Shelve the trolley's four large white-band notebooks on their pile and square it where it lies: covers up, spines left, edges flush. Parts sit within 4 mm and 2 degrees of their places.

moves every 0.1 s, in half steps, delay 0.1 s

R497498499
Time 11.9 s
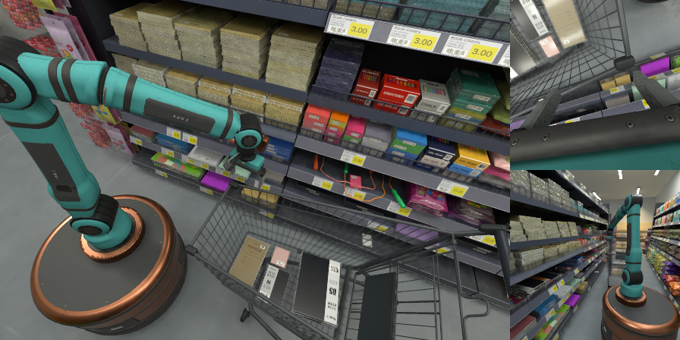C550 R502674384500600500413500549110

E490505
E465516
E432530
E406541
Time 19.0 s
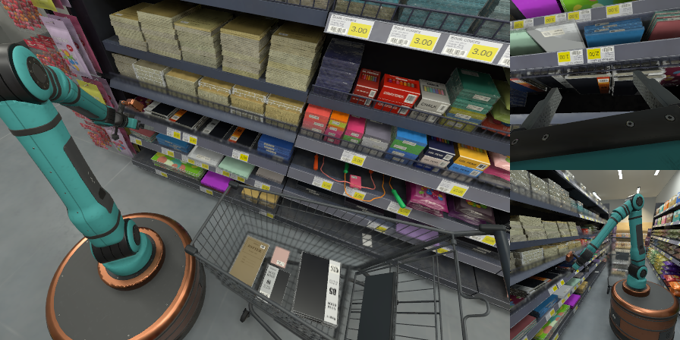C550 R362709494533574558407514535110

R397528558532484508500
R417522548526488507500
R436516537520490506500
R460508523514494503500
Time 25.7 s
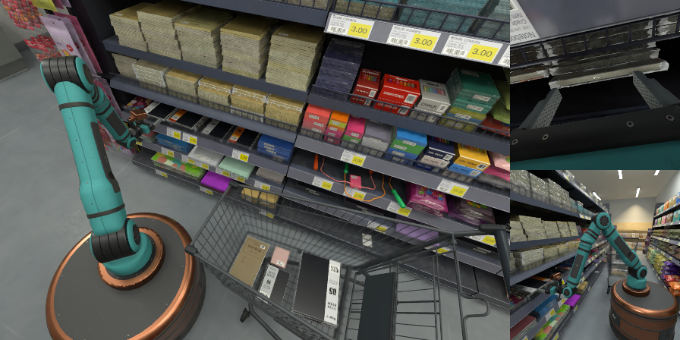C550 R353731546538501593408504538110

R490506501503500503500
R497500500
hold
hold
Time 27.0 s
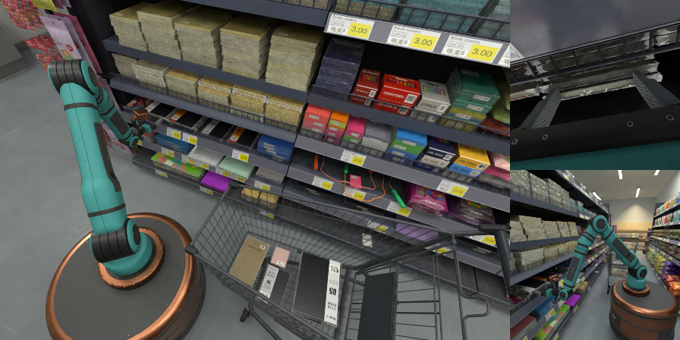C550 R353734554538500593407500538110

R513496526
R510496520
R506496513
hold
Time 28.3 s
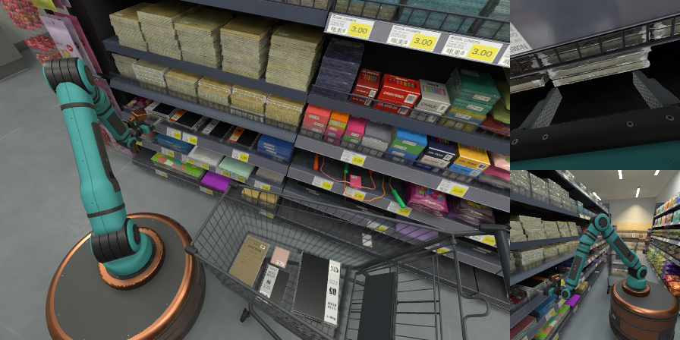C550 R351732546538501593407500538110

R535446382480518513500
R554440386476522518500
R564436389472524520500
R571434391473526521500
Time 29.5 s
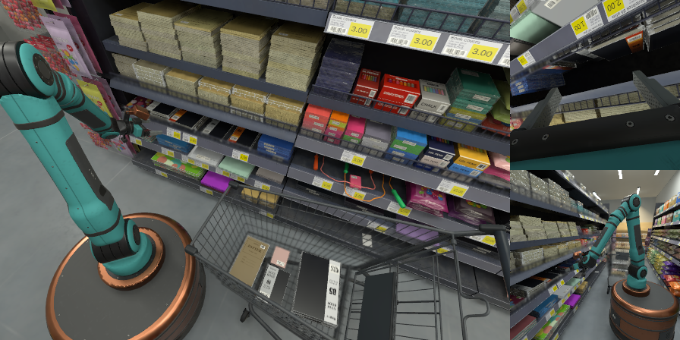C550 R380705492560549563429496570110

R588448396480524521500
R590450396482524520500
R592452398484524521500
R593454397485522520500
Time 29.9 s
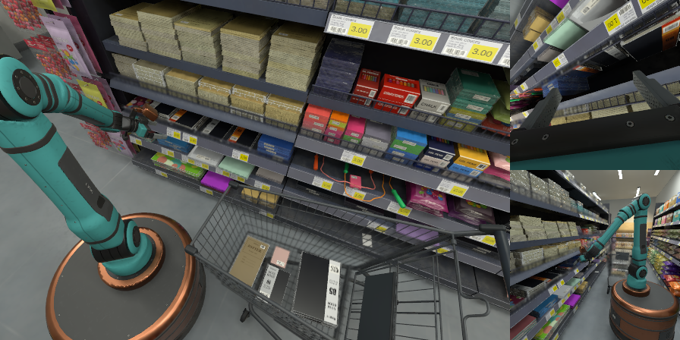C550 R394697475560563549439496579110

R595456399486522520500
R598458400487522519500
R600460404489522520500
R601462405490522518500
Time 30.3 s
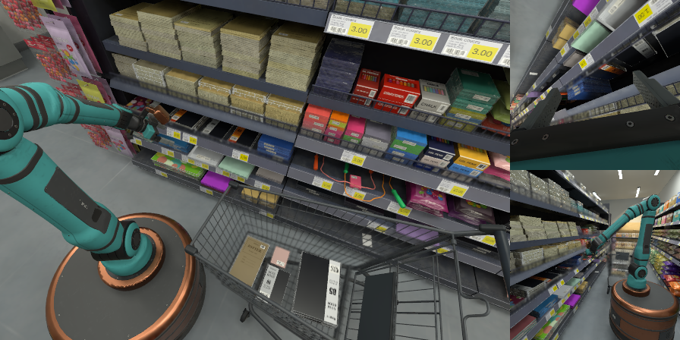C550 R410690458557574536450496586110

R602464405491522518500
R602464406491522518500
R603464406492522519500
R603466404492522519500
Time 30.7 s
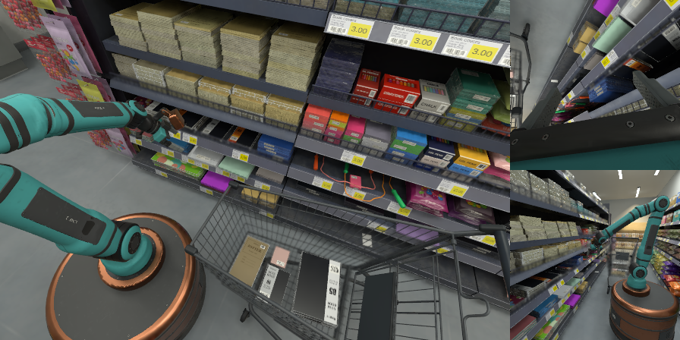C550 R427684443552582526461496592110

R602468404491522517500
R602470404493522517500
R603474404494522517500
R603478402494522517500
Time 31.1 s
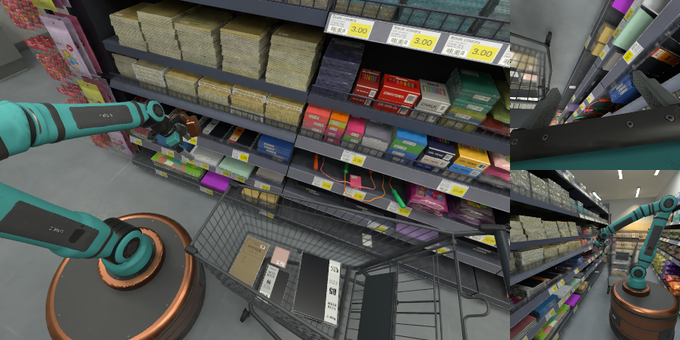C550 R441680429545587517472496596110

R603480400495524516500
R600484400495524516500
R602488400495524516500
R601492399496526516500
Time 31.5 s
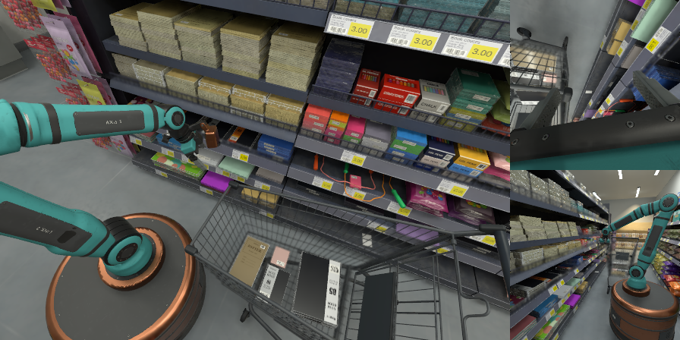C550 R458677413537592510484496599110

R602494398496526514500
R600498397499526514500
R601502398499526514500
R600506397499526514500
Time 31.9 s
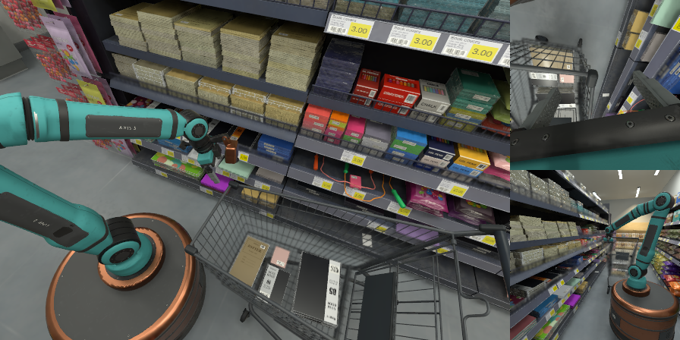C550 R477676395528596503500496600110

R599510398500528514500
R599514397500528514500
R598516397501528514500
R598520401499528515500
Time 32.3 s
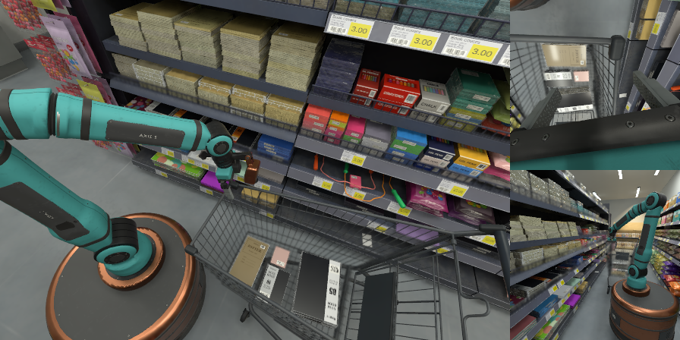C550 R493678378519598501516496599110

R601524405500528515500
R604530410500526513500
R606536413501526510500
R609542421502526510500
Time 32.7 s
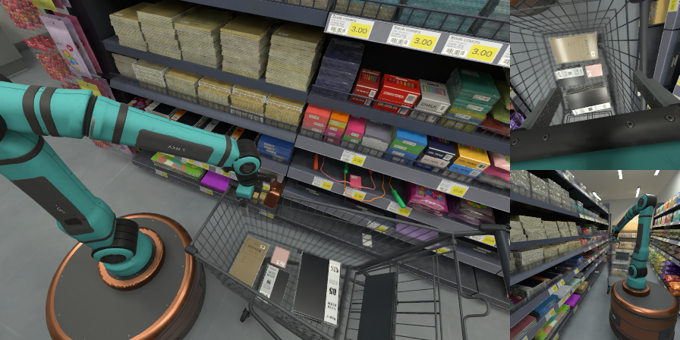C550 R507681365511599500530497595110

R611548427501526508500
R612554437501524508500
R613560445501524506500
R613566452501522506500
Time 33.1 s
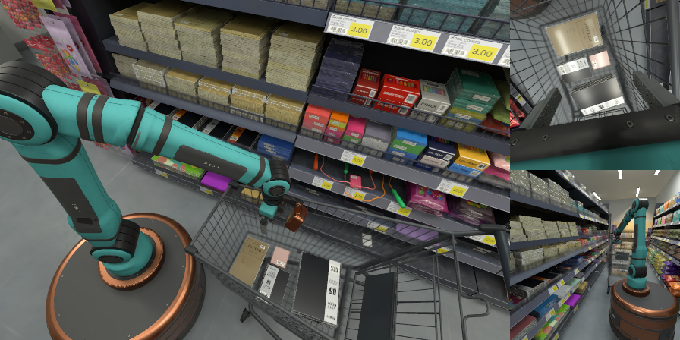C550 R528690351504600500545498589110

R614570461500522504500
R612574470499520503500
R609576478499518503500
R601574485500516500500
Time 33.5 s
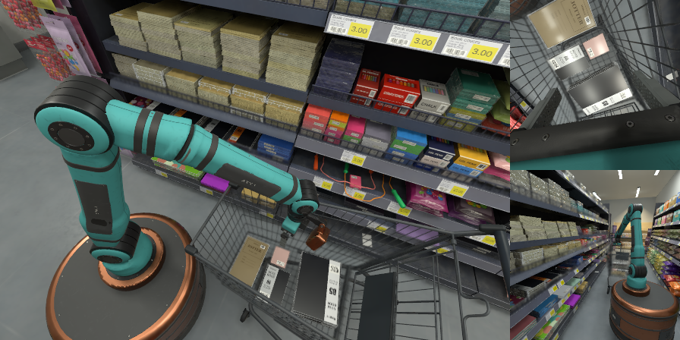C550 R547701344501600500556499583110

R590570492500514500500
R572558496499512498500
R554544498499508498500
R533526499
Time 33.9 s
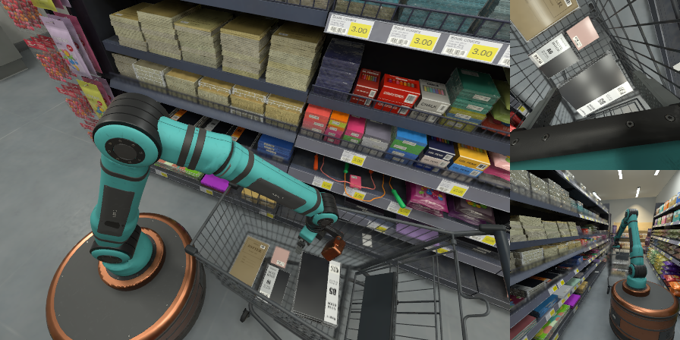C550 R563714342500600500563500578110

hold
hold
hold
hold
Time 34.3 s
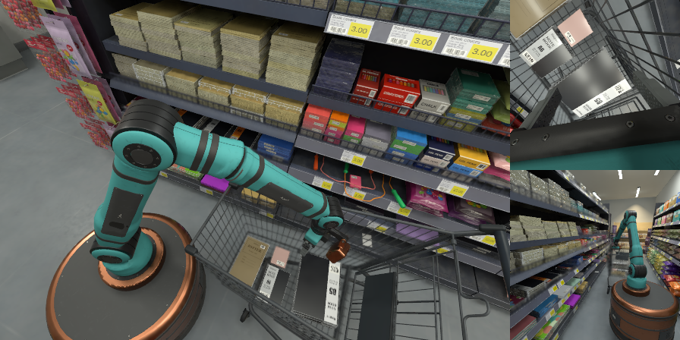C550 R567717342500600500564500576110

hold
hold
R496496501
hold
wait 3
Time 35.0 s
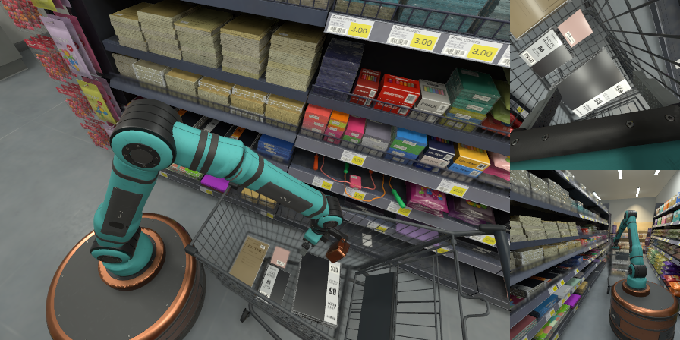C550 R567717343500600500564500576110

R497514500500502500475
R498534501
R498564501
R501586502
R500606503
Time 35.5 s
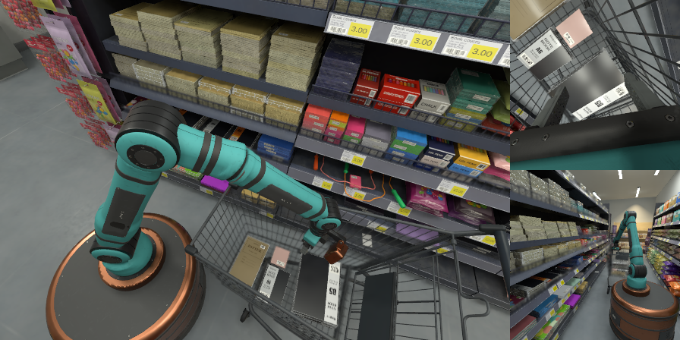C550 R567722343500600500565500576085

R501618504
R500624506
R501624504
R501614504
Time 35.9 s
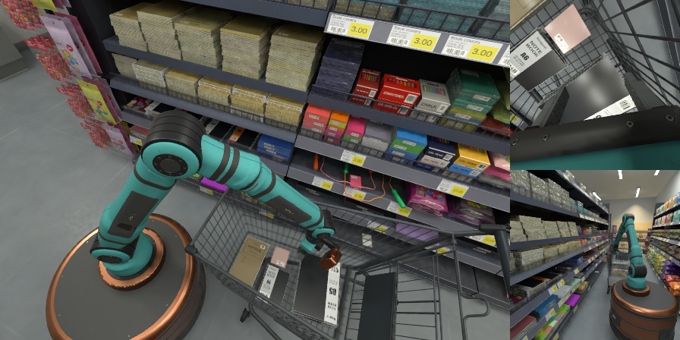C550 R567742343500600500565500576085

R500602503
R500588503
R498576501
R497570500
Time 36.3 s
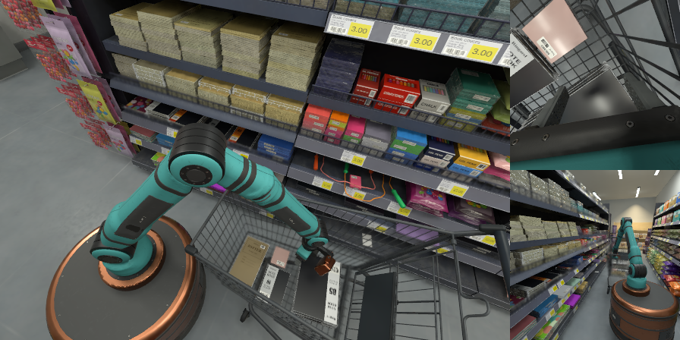C550 R567760344500600500565500576085

R497566500
R499558498
R499548496
R500530484
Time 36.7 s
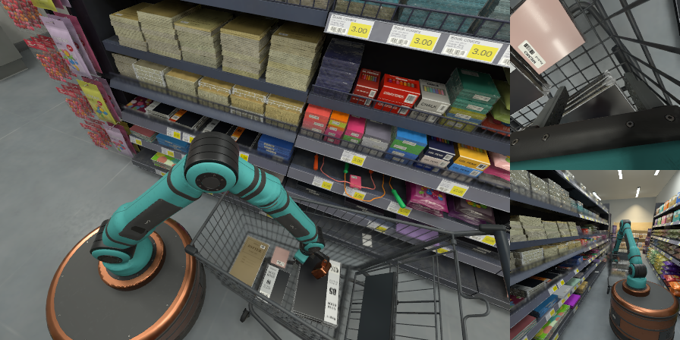C550 R567772344500600500565500576085

R499514474
R501502465
R503498461
R505498459
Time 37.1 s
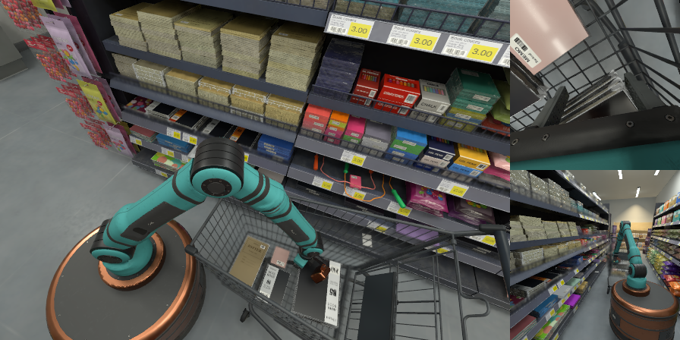C550 R567776341500600500565500576085

R505498456
R507498455
R507498455
R505498456
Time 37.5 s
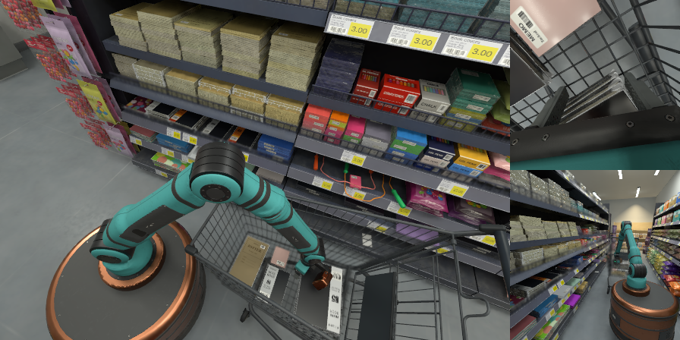C550 R568776334500600500565500576085

R504498458
R503498469
R501494483
R499482496
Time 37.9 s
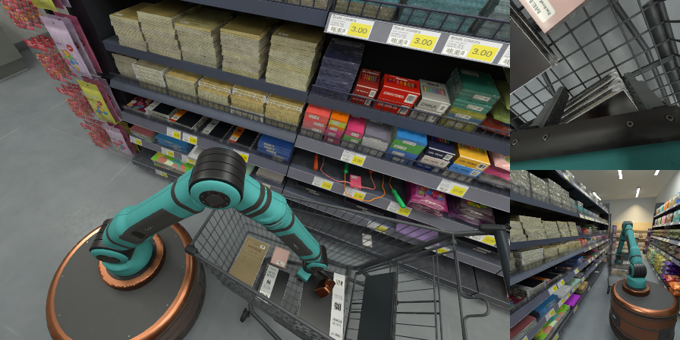C550 R570776328500600500565500576086

R498462501
R500434503
R501412502
R510402502500496500500
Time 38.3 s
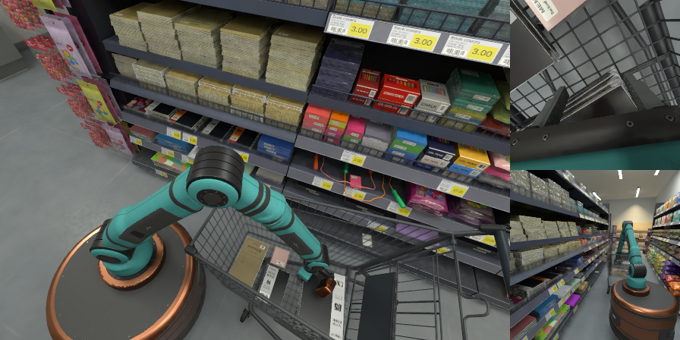C550 R570772328500600500565500576085

R520396504500488500500
R538400507500478500500
R554406510500470500500
R566412510500464500500
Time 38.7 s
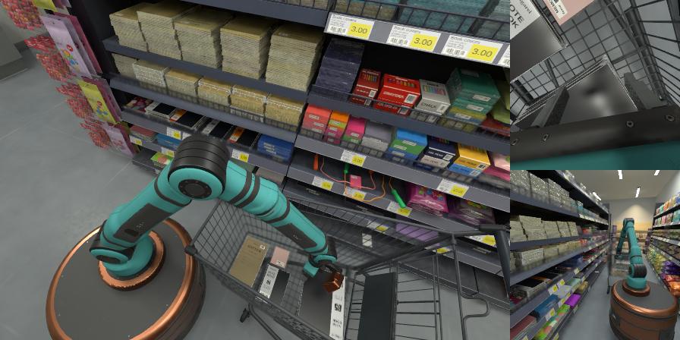C550 R573755328500600500560500580085

R568414511500460500500
R563420511500462500500
R558428510502466499500
R545442508502474499500
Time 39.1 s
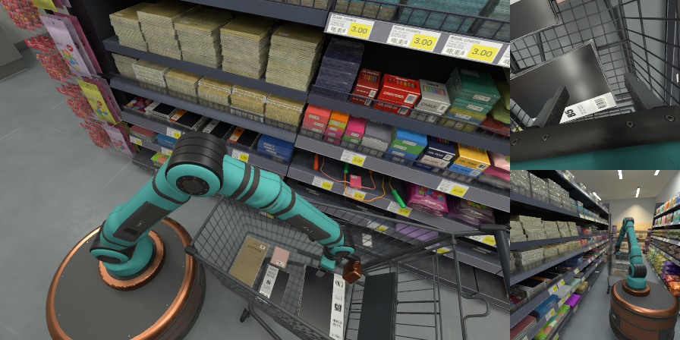C550 R584742330500600500542500591085

R535454505500480500500
R522470503500488500500
hold
hold
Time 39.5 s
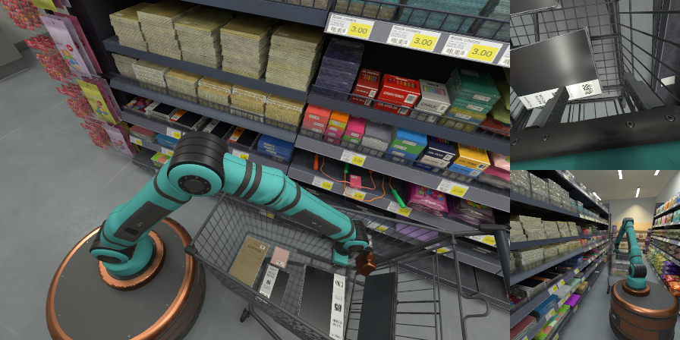C550 R591734332500600500529500596085

hold
hold
R499512502500500500460
R498530507500500500460
R500554513500500500460
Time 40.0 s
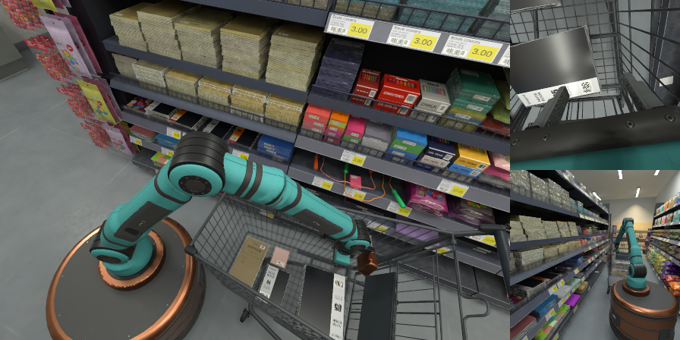C550 R591733332500600500529500596075

R501570516500500500469
R502588520
R502598522
R501598518
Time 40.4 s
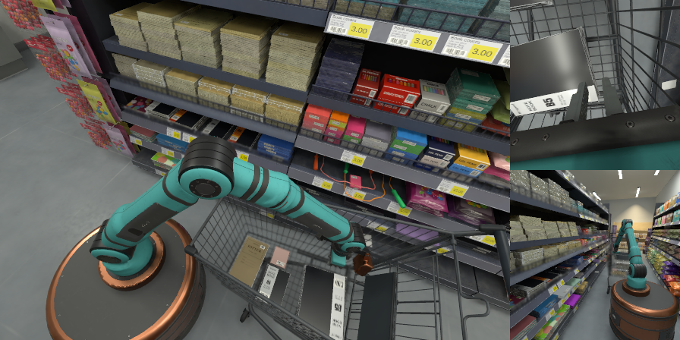C550 R591743334500600500529500596022

R502588514
R500570506
R498554501
R495534491
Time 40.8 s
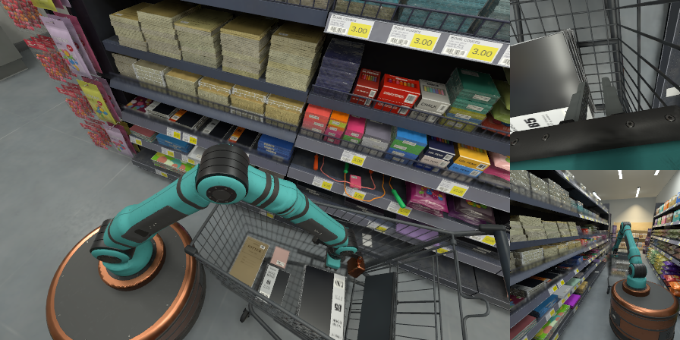C550 R592760337500600500529500596022

R493518483
R493506483
R495498489
R496490495
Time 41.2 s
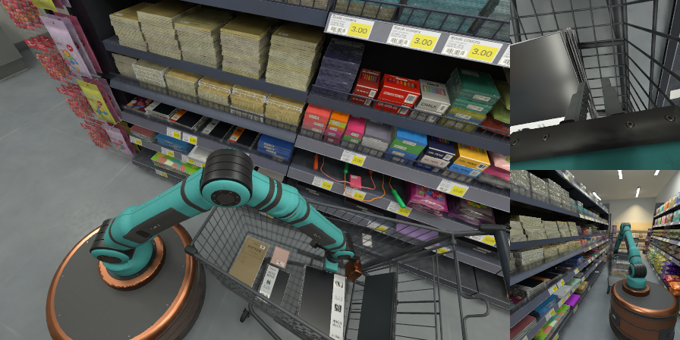C550 R591765335500600500529500596021

R496480495
R496464493
R496452493
R495444491
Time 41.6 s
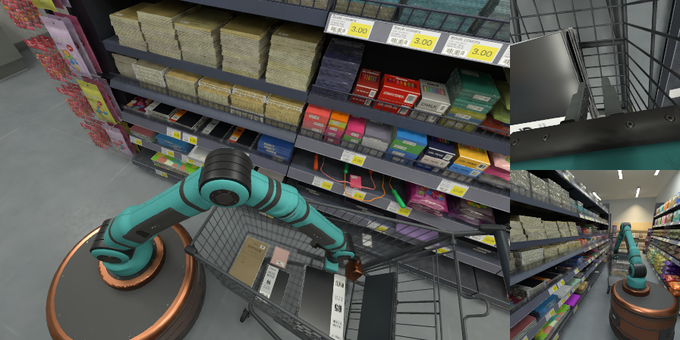C550 R591764335500600500529500596021

R494438487
R493430483
R492422479
R490412472494500502500
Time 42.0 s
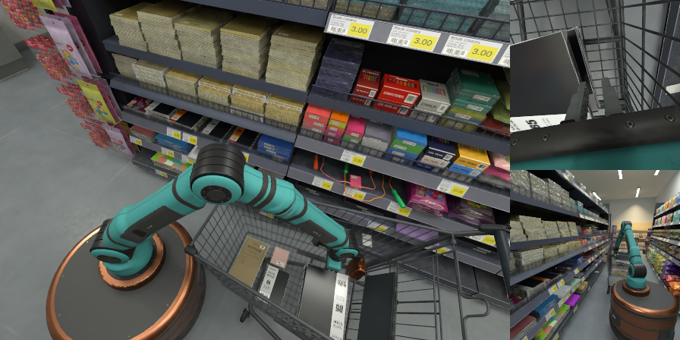C550 R591754334500600501529499596021

R487408464490500503500
R485404456487500504500
R481406449485500505500
R481408441483500505500
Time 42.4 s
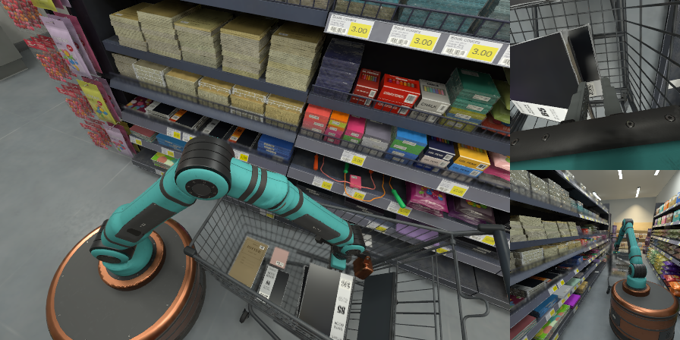C550 R590740329499600497528503596021

R479414437483500505500
R479428435477500507500
R480442439472500510500
R481454443468500512500
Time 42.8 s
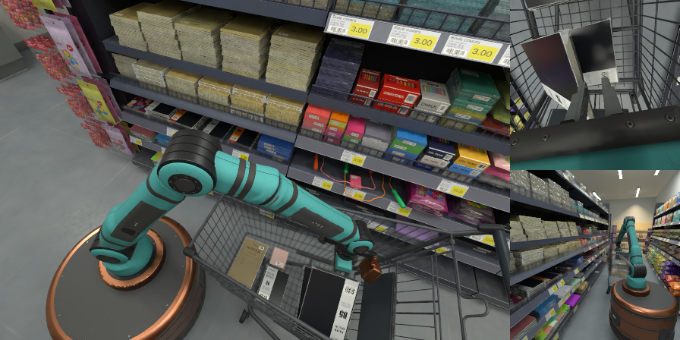C550 R587725320497599488528512595021

R482462447465500510500
R480466447465500510500
R480470445464500511500
R479472444464500511500
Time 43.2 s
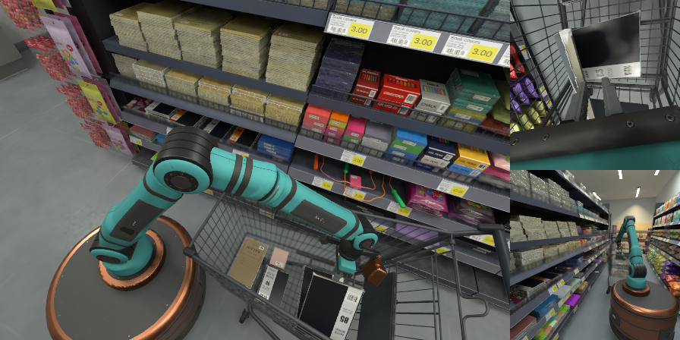C550 R585719311492595470527531591021

R481476443465500510500
R481478443465500510500
R481480443467500510500
R481482443467500510500
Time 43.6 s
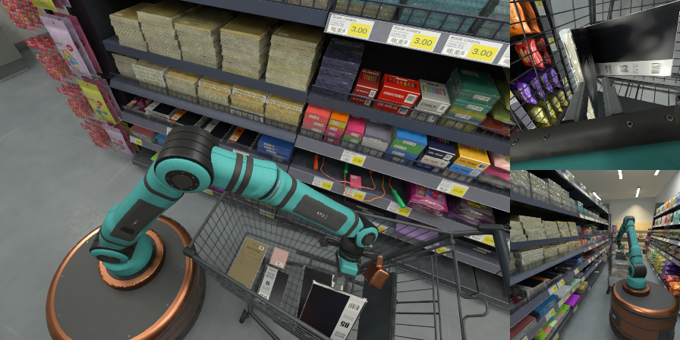C550 R582714302486587452524550583022

R482486445469500509500
R484490453473500508500
R486492458479500506500
R488486466
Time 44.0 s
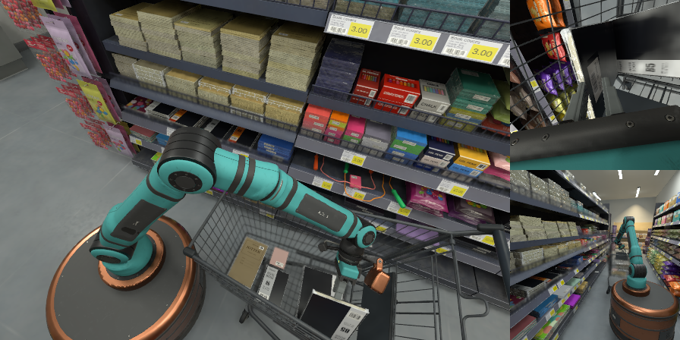C550 R579711294482576438521565573022

R489480470494500502500
R492482479
hold
R497492497503500497500
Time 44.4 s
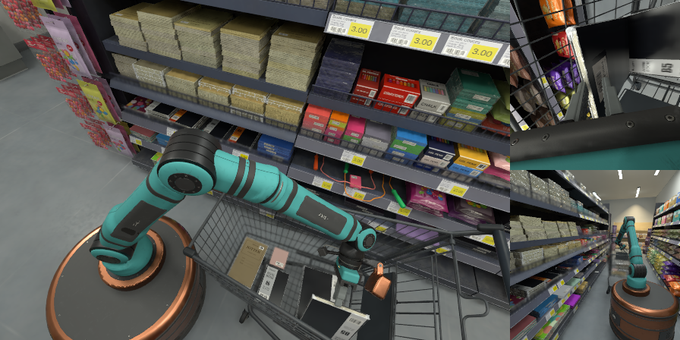C550 R578709289480572434520569569022

R498498499509500495500
R497500497517500495500
R497502497523500493500
R496504495529500492500
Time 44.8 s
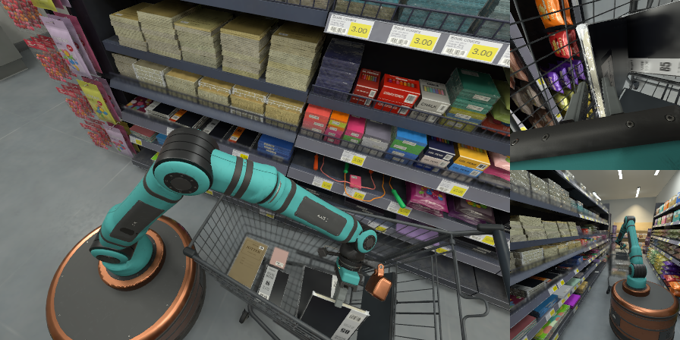C550 R578709289482575437521566572022

R496506495533500491500
R498510494535500490500
R498512492534500488500
R495518491532500489500
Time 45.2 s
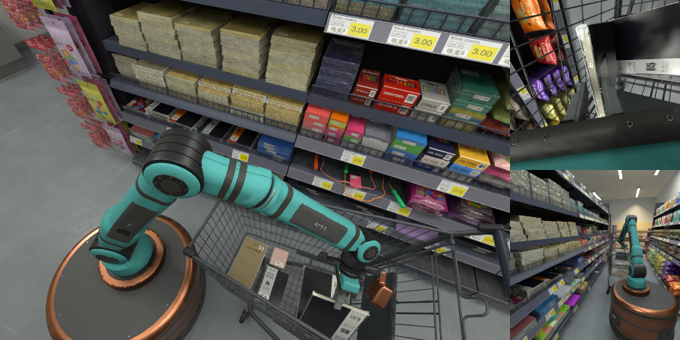C550 R578710288485586451524551582022

R495522491530500489500
R495524491525500493500
R498522492521500494500
R498514494
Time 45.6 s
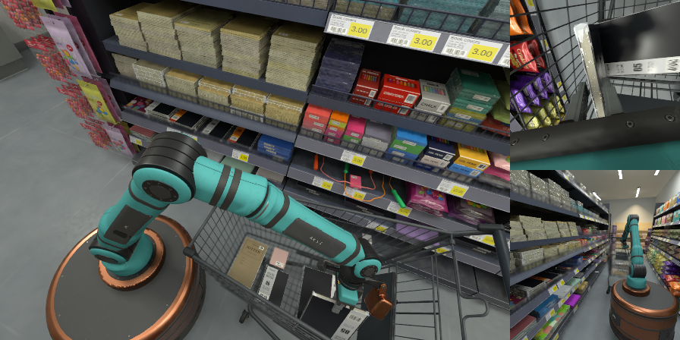C550 R577714287490594467526535590022

hold
hold
hold
R498498499500500500478
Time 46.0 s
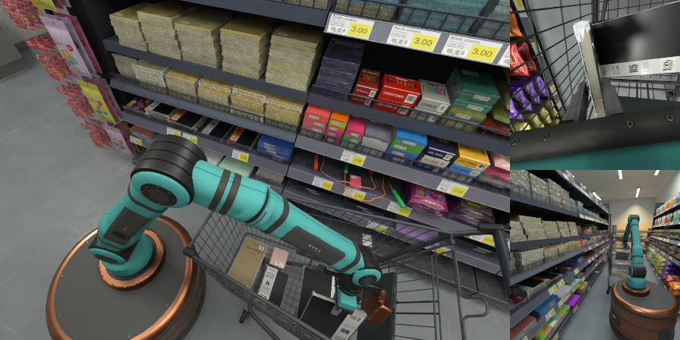C550 R577716286492596472527529592022

hold
hold
hold
R498494501
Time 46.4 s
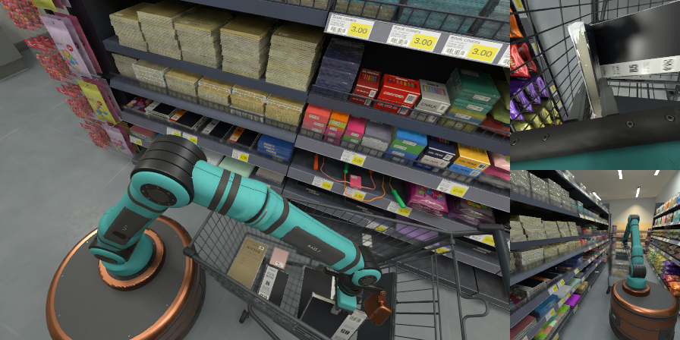C550 R577716286492596472527529592015

R498480501
R499460502
R497430503
R492404509499498498500
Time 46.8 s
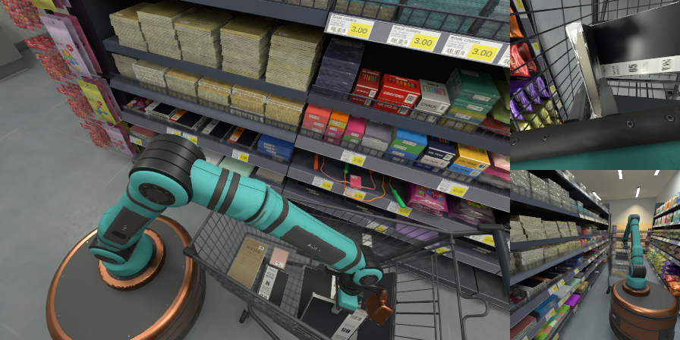C550 R577714286491596472527529592014

R484384517499494498500
R470378525498490499500
R454380538498486499500
R440386547496482499500
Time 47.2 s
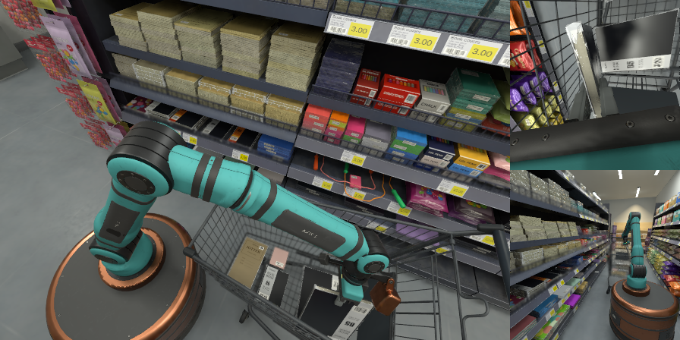C550 R574695289493596472523529593014

R427396555496478501500
R419402562496474501500
R413410569496472501500
R409412571496472499500
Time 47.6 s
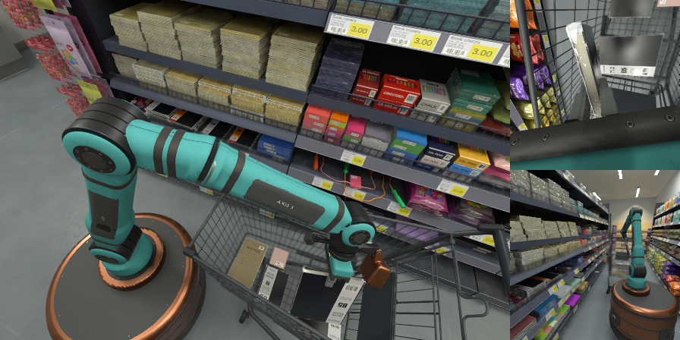C550 R562679299497595469511531594014

R406414573496472498500
R406418575496472498500
R407422578494472498500
R406426580494470496500
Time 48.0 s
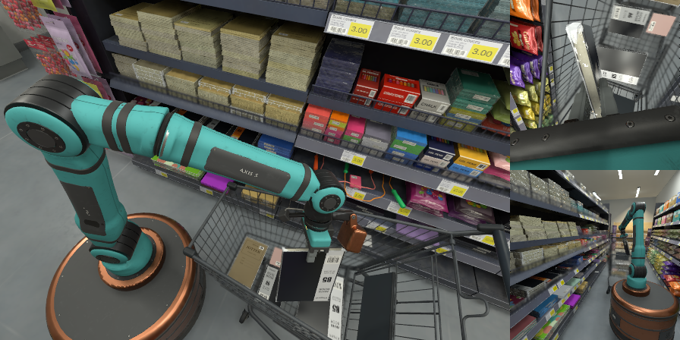C550 R547665311502594467496533594014

R407430582492470495500
R405434584492470495500
R407438585491470495500
R406442588491470494500
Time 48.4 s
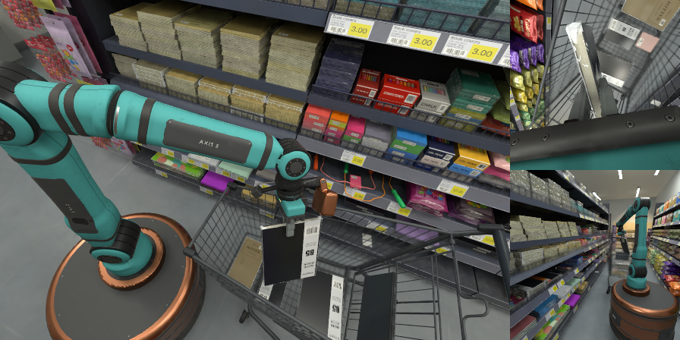C550 R532654325511593464480537591014

R405446591491468494500
R404450592491468493500
R404454595490468493500
R404458597490468492500
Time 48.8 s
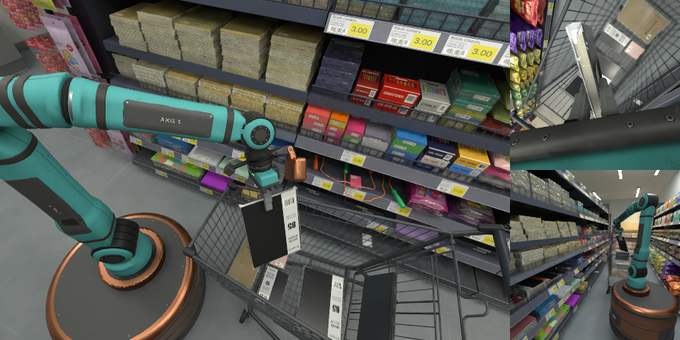C550 R516646341521590462465543583014

R406462599489468491500
R407466600489468490500
R406468602489468492500
R407470603489468491500
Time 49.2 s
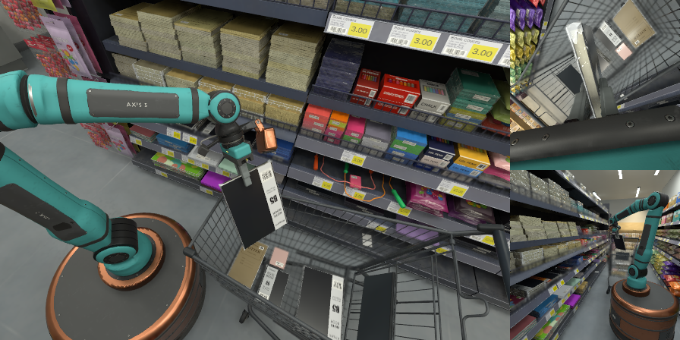C550 R501640357532586461453550572014

R408472602489468491500
R407472603490468490500
R405476601489468489500
R405480603489468488500
